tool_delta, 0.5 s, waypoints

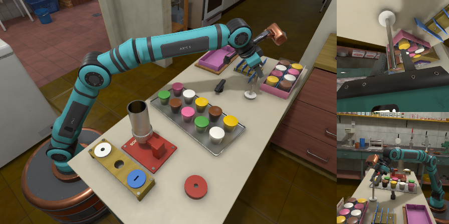R 372 496 696, 60 80 5, -8 0 100, 40. Base. Camera 642, -3 73 69, 100 4 0

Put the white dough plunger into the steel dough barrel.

R496500504500499500460 B500500500
